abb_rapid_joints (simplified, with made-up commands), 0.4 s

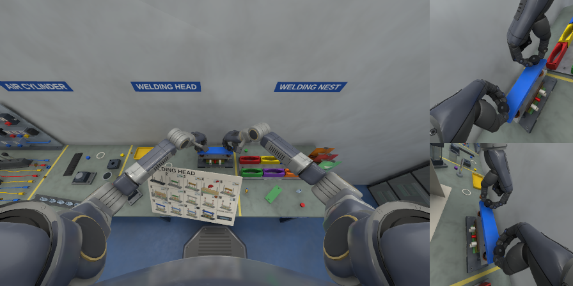R joints 39 47 -82 77 57 -52 -19, 534 -81 172, 0 -1 -100, 64 77 -1, 19, tips 16 31 124, 24 65 125, 6 65 125, -10 40 60, -21 40 54. L joints 38 39 -79 84 29 -56 16, 534 76 172, 0 -1 -100, -90 44 0, 18, tips 14 -31 124, 25 -64 125, 6 -65 125, -10 -40 59, -21 -39 54. Torso joints 770. Base. Head 0 54. Camera 106 0 821, 58 0 -81, 0 -100 0
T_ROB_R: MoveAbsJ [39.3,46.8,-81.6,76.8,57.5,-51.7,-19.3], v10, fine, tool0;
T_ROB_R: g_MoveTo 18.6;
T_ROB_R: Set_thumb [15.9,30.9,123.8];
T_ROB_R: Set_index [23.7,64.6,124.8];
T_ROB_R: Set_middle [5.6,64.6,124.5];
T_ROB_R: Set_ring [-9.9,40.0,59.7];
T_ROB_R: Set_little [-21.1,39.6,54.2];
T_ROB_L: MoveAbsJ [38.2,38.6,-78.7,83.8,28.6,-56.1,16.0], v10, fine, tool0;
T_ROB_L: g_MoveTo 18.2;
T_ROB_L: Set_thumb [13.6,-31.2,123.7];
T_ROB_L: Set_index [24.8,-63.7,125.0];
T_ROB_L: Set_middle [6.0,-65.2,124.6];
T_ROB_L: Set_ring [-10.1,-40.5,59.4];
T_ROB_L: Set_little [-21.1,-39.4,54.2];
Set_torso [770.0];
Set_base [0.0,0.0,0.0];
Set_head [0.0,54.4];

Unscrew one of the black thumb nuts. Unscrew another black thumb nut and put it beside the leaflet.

T_ROB_R: MoveAbsJ [26.1,56.0,-75.1,53.2,90.8,-69.6,-78.7], v300, fine, tool0;
T_ROB_R: g_MoveTo 5.1;
T_ROB_R: Set_thumb [15.7,37.0,122.3];
T_ROB_R: Set_index [23.7,60.9,123.8];
T_ROB_R: Set_middle [6.2,61.9,123.8];
T_ROB_R: Set_ring [-9.9,40.5,58.0];
T_ROB_R: Set_little [-21.4,39.7,52.9];
T_ROB_L: MoveAbsJ [18.9,33.9,-67.2,81.3,-2.9,-79.6,67.2], v200, fine, tool0;
T_ROB_L: g_MoveTo 5.8;
T_ROB_L: Set_thumb [18.3,-33.8,123.5];
T_ROB_L: Set_index [23.6,-63.5,124.7];
T_ROB_L: Set_middle [5.2,-63.3,124.1];
T_ROB_L: Set_ring [-10.3,-41.1,57.7];
T_ROB_L: Set_little [-21.1,-40.4,52.3];
